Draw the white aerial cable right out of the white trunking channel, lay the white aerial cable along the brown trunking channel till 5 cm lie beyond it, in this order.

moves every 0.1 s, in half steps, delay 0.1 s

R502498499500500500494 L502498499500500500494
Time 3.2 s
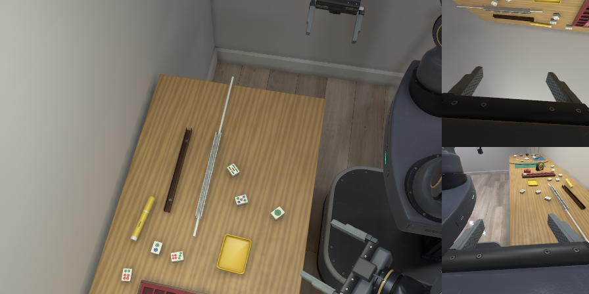C562 R558758464477530408403495523110e609673503 L536746321423527557444513418110e600657310

R497500497502500499500 L498500501497502499500
R491500493504500500487 L491502506493504499487
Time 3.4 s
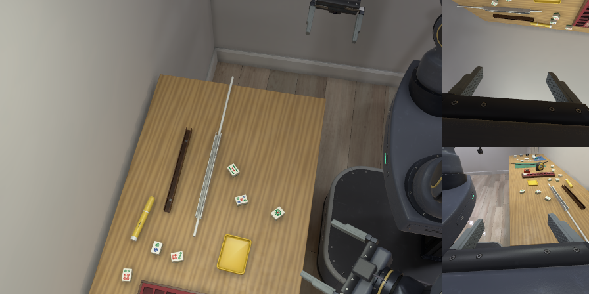C562 R558758464477531408403495523106e609672503 L536746321423528557444513418104e600657310

R478502487508500499500 L479506513486508497500
R464504480513502499494 L467512520478512494494
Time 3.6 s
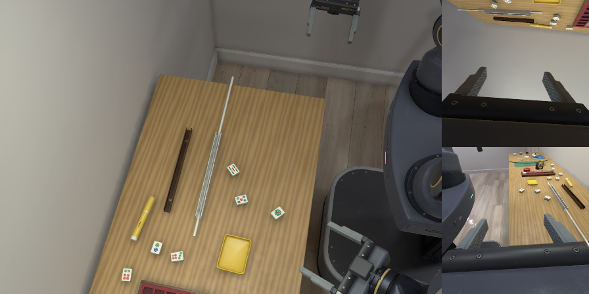C562 R556758463477533409403495523097e608672502 L533747322425531558442510419097e600657311

R455506475514502498500 L458516525471514492500
R450506473516502498494 L455518527469516493494
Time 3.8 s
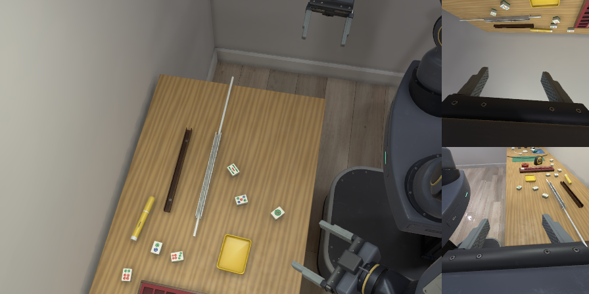C562 R551759460477538411403494523091e606671500 L529749325429539558437503422091e600656312

R448508473518502497500 L452518526467516492500
R450508473519502499494 L454520525467516492494
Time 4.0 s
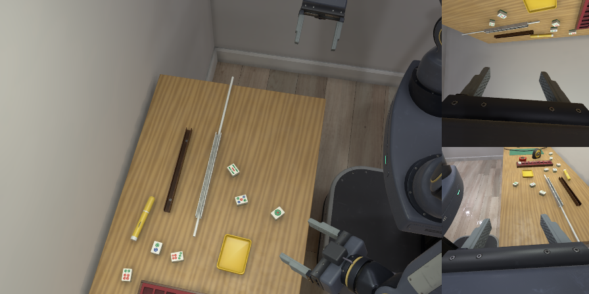C562 R543760456477546414403494523080e604670498 L522751329435551557431494427080e599656313

R450510473517502500500 L456520524468516491500
R448510472516502498493 L454522525468516491493
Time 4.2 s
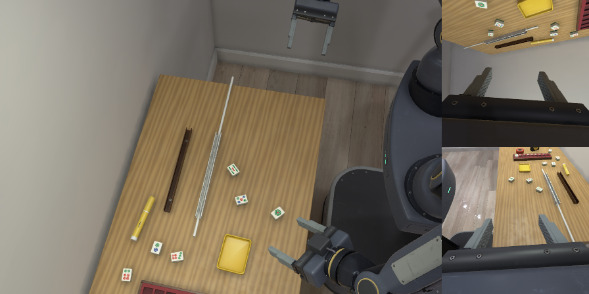C562 R539761454476550417403493523079e601670496 L518753331440558555428490432079e598656312

R448512473518502497500 L454522525467516492500
R450514473519502499494 L454524525467518492494
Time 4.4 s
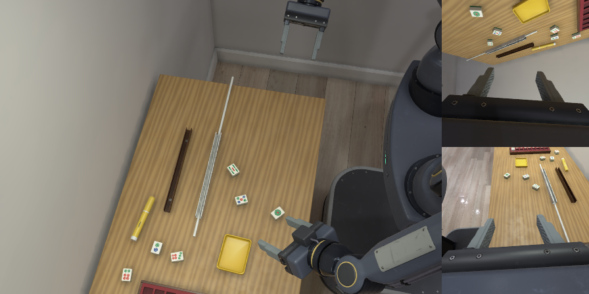C562 R533762451477556420403493523072e598670494 L513756334445566551423484438072e595657312

R451514475517500500500 L455524522468516491500
R448514473517500500494 L455524522468516491494
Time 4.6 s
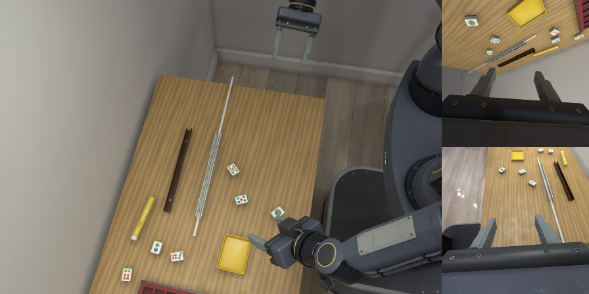C562 R526764447477562425403491522061e594670492 L506760337452575545418479447061e590658311

R451516475518502497500 L454526521467516492500
R453518476518502497494 L454526521467516494494
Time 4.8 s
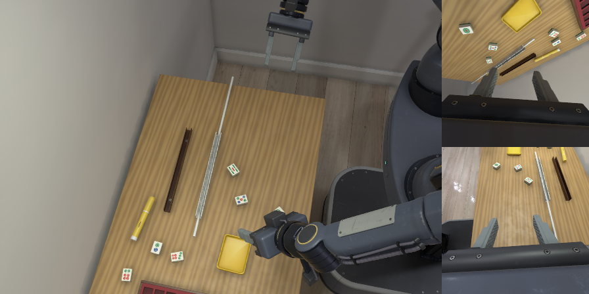C562 R522766445478566429403491522060e590671489 L502762339456580540415476454060e585660312

R452520476517502500500 L457528522469516493500
R452522476517502500494 L458530519468516491494
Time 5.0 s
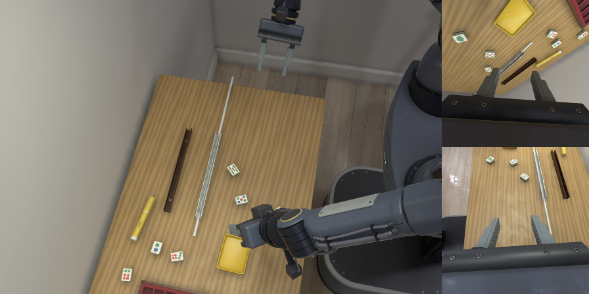C562 R515769442478572434403490522049e586672485 L496766341461587531411473464049e578661316

R452524476519502499500 L458532519467518492500
R452524476519502499493 L458532519467518492493
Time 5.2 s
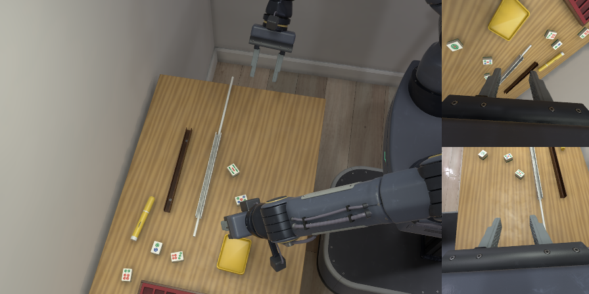C562 R510772439478576439403489522042e581673481 L491770343466591522408472474042e571662321

R453526476518502497500 L460534518467516492500
R456528477516502498494 L462534518467516492494
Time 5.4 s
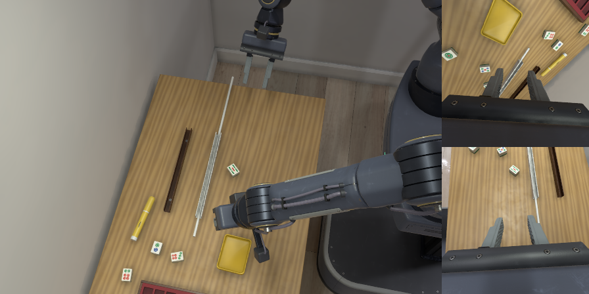C562 R506774437478580443403489522041e576674476 L487772345469594515406472481041e564664328

R456530477517502500500 L462536518467516492500
R457532479519502499495 L461538516467516492495
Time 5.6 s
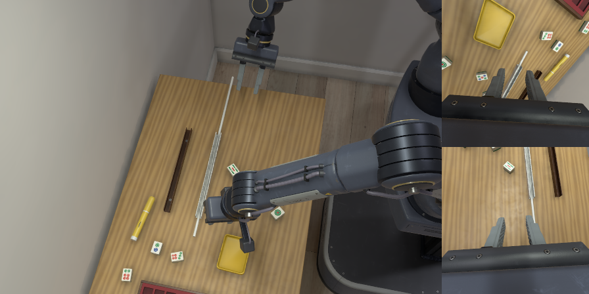C562 R501777435479583449403488522035e572676471 L483777347473596505404474490035e557667336

R458534480519502499500 L463538515468516491500
R460536482517500500500 L465538514469518493500
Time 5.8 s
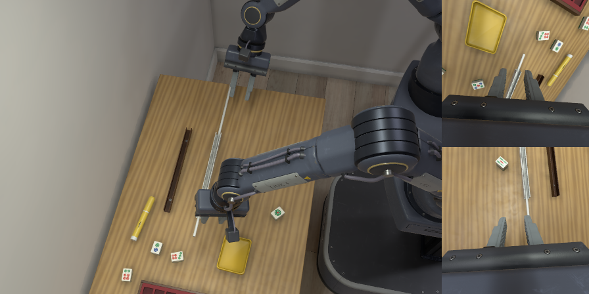C562 R494782432479587456403488521030e567679465 L478782349477597493403477501030e551672344

R462536481517500500500 L467540513467518494500
R465536484516502498500 L470538512469516493500
